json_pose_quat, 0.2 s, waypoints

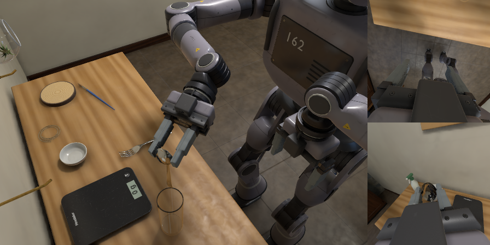R 595 80 331, 82 48 -30, 51 -86 0, 38. L 345 194 250, 0 0 -100, 0 -100 0, 94. Camera 727 379 787, -33 -58 -75, -86 50 0
{"right": {"position": [0.595, 0.080, 0.331], "rotation": [0.154, -0.779, -0.213, -0.569], "gripper": 0.038}, "left": {"position": [0.345, 0.194, 0.250], "rotation": [0.000, 1.000, 0.001, 0.000], "gripper": 0.094}}

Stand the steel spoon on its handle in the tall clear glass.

{"right": {"position": [0.591, 0.082, 0.302], "rotation": [0.163, -0.772, -0.202, -0.581], "gripper": 0.028}}
